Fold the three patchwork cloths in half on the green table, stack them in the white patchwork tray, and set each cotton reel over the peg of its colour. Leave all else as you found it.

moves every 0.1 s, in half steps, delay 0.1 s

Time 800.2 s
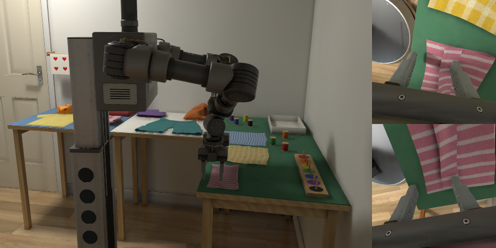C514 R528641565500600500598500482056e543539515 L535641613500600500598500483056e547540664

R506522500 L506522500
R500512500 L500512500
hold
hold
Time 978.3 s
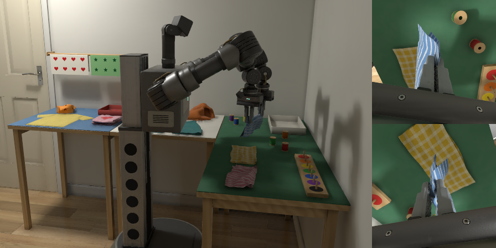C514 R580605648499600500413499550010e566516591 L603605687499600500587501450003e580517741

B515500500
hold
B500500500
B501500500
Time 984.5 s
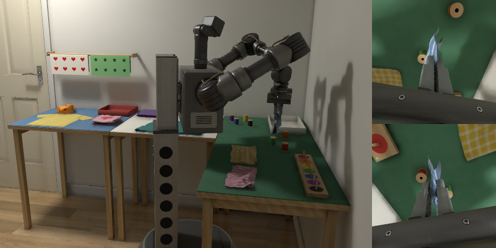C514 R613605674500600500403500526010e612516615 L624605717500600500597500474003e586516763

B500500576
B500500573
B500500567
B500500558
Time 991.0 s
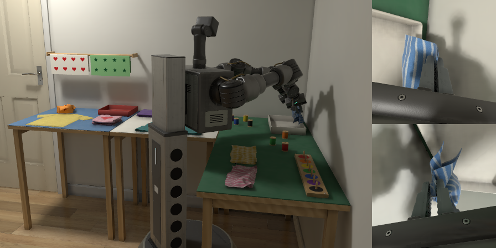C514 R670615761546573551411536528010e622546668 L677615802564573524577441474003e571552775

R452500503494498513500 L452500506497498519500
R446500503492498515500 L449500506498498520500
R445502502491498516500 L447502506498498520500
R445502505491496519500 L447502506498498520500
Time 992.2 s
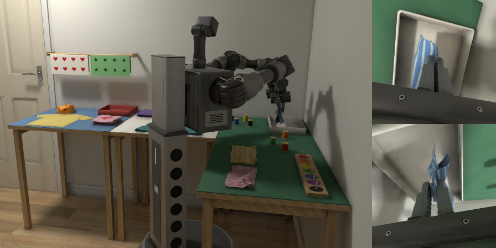C514 R641616763518590540403511520010e615541675 L648616806532592521594472480003e565541781

R469500502496498510500 L469500502499500513500
R484500499 L482500502
L494500500
hold
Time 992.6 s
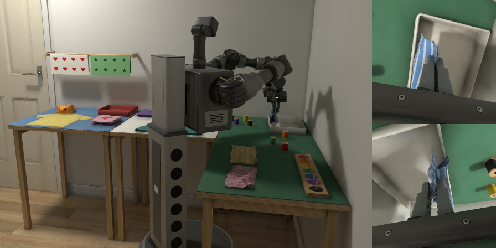C514 R635616764513591539402506519010e614541676 L643616807526594521596479480003e565540781

hold
hold
hold
hold
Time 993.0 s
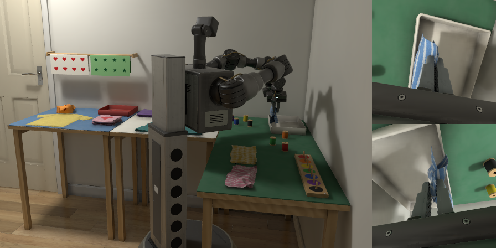C514 R635616764513591539402506519010e614541676 L643616807526594521596479480003e565540781

hold
hold
hold
hold
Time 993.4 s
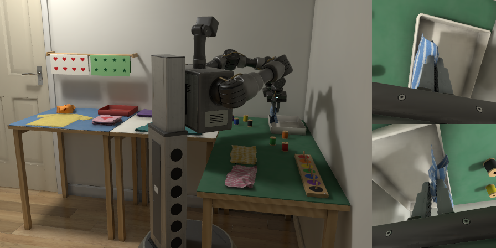C514 R635616764513591539402506519010e614541676 L643616807526594521596479480003e565540781

hold
hold
hold
hold
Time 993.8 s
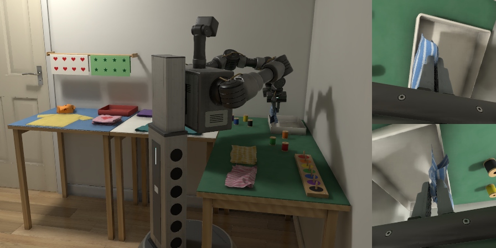C514 R635616764513591539402506519010e614541676 L643616807526594521596479480003e565540781

hold
R503504500 L503504500
R506512500 L507510498
R508520500 L510520498501500499500
R511524499 L511526497
R510526498 L510530498501500499500
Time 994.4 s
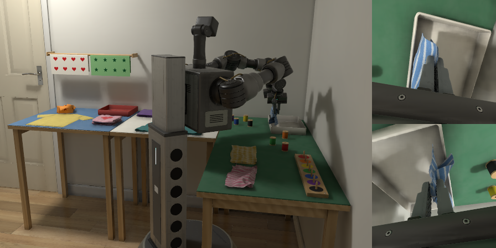C514 R637619764513591539402506519010e614544677 L644619806526594521595478480003e566543780

R508528497501500499500 L510528498501500499500
R508530497 L508528500
R510530498 L507528498503500497500
R513528498 L510528498503500497500
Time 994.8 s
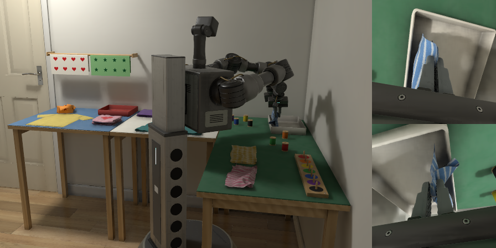C514 R638624763513591539402506519010e615547676 L646624806527594522595477480003e567546779

R514526496 L514526496502500494500
R518522498503500500500 L520524496502500494500
R521522495 L522520496502500494500
R522520496504500498500 L524520494504500496500
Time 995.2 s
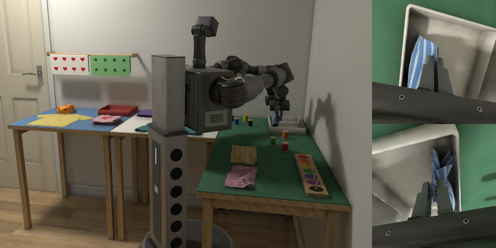C514 R642629763513591540402506519010e617551676 L649629805530592523594474479003e569551779

R522520496 L522520496504500496500
R522520496 L521520497504500493500
R522520496501500499500 L521522497504500493500
R522520496 L522522496502500494500
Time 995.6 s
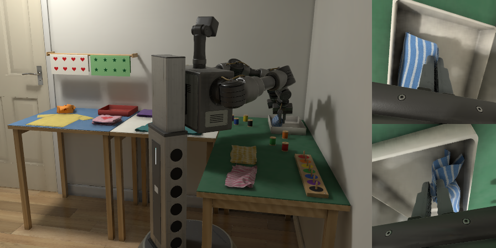C514 R646633762514590541402507519010e618555675 L654633805534591526593471479003e571555776

R522520496501500499500 L524520494502500494500
R522520496501500499500 L522518496502500494500
R522520496503502497500 L522518496504500493500
R522518496 L524520497504500493500
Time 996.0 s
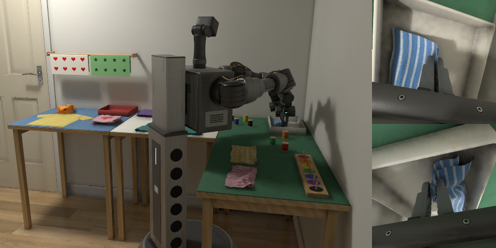C514 R651637761515589542402508519010e619558675 L658637804537589527592468478003e573559773

R524518494 L524520497504500493500
R525516496503500500500 L525516496502502494500
R525516496 L525516496502502494500
R521512495 L521512497502500494500
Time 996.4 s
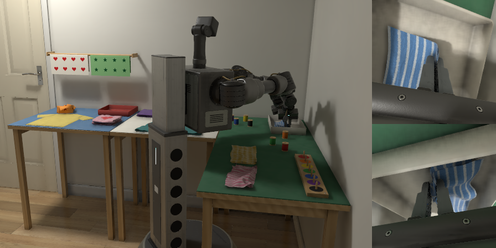C514 R655640760516589543402508520010e619561675 L662640803540587528591465477003e575563770

R514510496501500499500 L515508498
L507504498
R503500500 L503500500501500499500
hold
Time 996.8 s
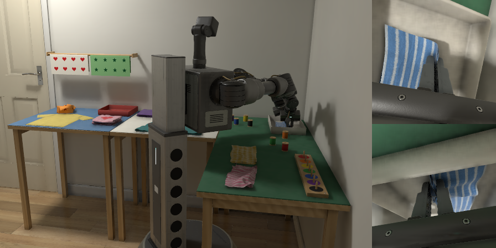C514 R657642760516588544402508520010e619563675 L665642802542586529590463477003e577567767

hold
hold
hold
R504498498501500499510 L506498500499500499511
R511496497501500499522 L513496498500502497529
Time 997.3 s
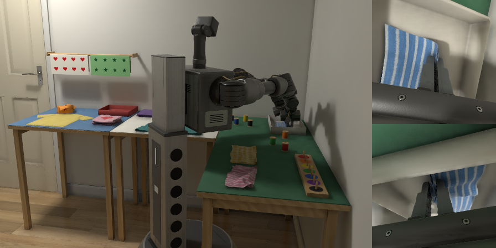C514 R657642760517588544402509520016e619563675 L665641803543586529590463477003e577567767

R520494496503500497500 L520494496500502494500
R525492496505500497503 L524492494501502493528
R525492496507500495500e512490484 L525492496501502490500
R525490496507500495500e516492485 L528492493501502487500
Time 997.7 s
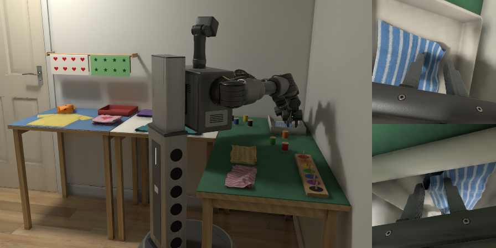C514 R661640759518587546403510520033e620563673 L668640802546584528588460476033e578569764

R525486496505500494500e513490488 L525486496501502487500
R521484497505500494500 L521482497499500489500
R513478498504500496503 L514476499
R507474498 L507474498500500497503
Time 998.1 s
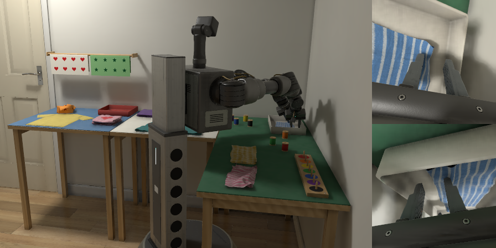C514 R665638759521584549403513520036e623561671 L673638801552580528585453476033e577569764

R501472499 L501472499
R497472500 L497472500501500501504
R494472500499500501500 L496472502
R494472500499500501503 L496472502
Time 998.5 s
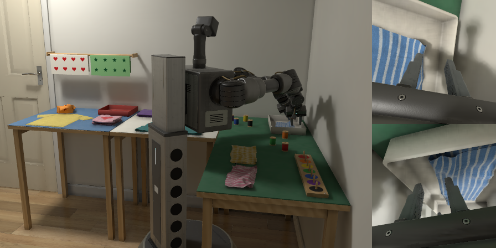C514 R665632758522584549403513521036e624557669 L673632801552580528585453475037e577565765

R493474502 L492474500499500501500
R490474502499500501500 L489474501500500503503
R486476504 L486474504499500504500
R485476502497500503503 L485478502499500504500
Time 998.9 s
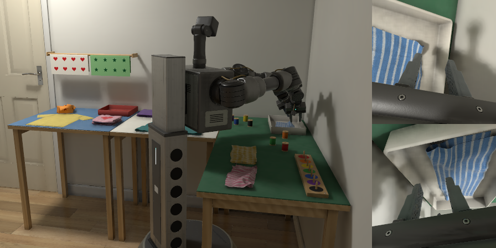C514 R664627759521585549403512521039e623554669 L671627801551581528586455475040e576560768

R482478502 L482478502499500504500
R482478502497500503500 L482478502500500506504
R482480502497500503500 L482478502500500506500
R482478502497498503504 L482478502500498506500
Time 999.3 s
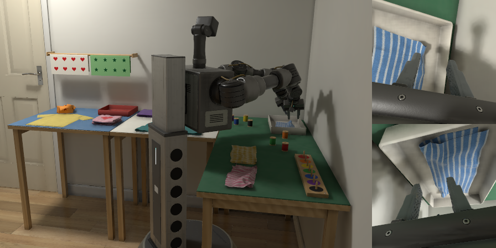C514 R660623759519586547403511520042e622550670 L668623802549583528587457475044e574555770

R482480502496500502500 L480480504499498504500
R482480502496500502500 L482480502499500504503
R480480504497500503500 L482478502499500504500
R482478502497498503503 L482480502500500506500
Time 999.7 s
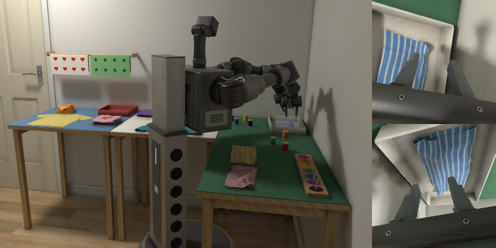C514 R657619760518587546402510520046e621547671 L665619803546584528588460476047e572551773

R482478502497498503500 L482478502500498506500
R482478502 L482480502500500506503
R485484502497500503500 L485482502
R489488501 L490488502500500503500e494480500
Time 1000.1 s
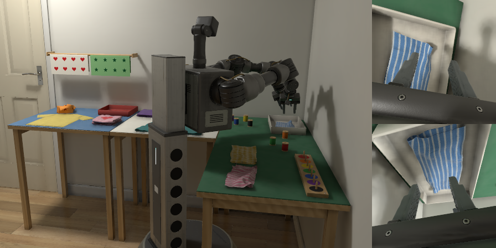C514 R654615760516588544402508519049e619545672 L661615803543586528590462476050e571547774

R494494500 L494494500e500490497
Le500494497
hold
hold
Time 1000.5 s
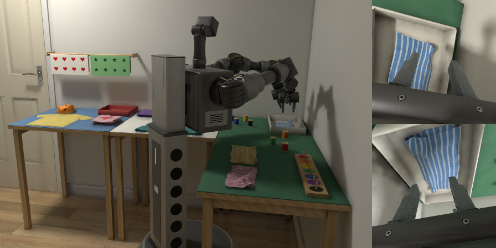C514 R653615761516588544402508519049e619544672 L661615803543586529590463477050e571545774

R500500500
R495498493499500499500 L493498493499498501500
R485498478494498500500 L480498480496496504500
R471496461492494500500e515468471 L462496464491494508500
R457496446487492502500 L446496449488492511500
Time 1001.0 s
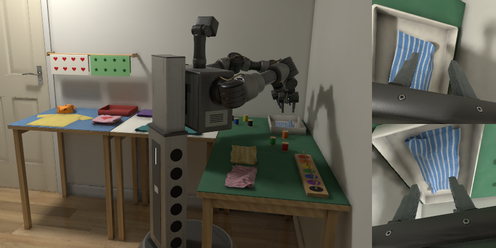C514 R651615758515589542402508518049e620542669 L659615801541587528591464479050e569543776

R451496438485490502500 L437496441485490514500
R447496434483490501500 L434496436485490514500
R449498431483490501500 L434498436485490514500
R449500431485492502500 L435500434485492514500
